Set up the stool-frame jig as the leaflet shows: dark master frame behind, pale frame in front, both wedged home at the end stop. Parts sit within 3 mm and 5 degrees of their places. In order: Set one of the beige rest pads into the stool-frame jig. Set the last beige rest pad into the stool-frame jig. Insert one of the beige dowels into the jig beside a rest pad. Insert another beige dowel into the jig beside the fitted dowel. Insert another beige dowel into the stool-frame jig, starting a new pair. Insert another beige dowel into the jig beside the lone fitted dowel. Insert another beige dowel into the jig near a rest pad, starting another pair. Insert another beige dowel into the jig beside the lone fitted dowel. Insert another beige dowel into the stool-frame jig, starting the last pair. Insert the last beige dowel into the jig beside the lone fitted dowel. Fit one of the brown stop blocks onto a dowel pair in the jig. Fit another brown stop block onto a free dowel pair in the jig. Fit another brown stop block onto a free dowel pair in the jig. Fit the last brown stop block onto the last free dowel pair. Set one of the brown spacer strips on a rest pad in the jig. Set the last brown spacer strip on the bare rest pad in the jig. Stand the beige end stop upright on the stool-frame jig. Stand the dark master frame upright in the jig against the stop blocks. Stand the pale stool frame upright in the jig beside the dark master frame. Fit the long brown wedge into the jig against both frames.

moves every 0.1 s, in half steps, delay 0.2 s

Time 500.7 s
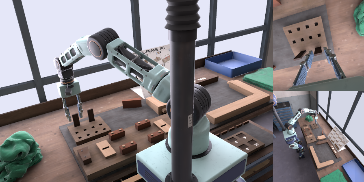C525 R412658524500600500413500450046e470555468

hold
hold
hold
hold
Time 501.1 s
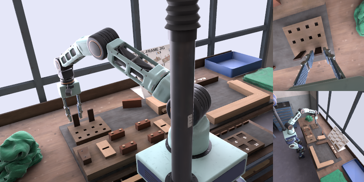C525 R412658524500600500413500450035e470555468

hold
hold
hold
R500478500
R503456497
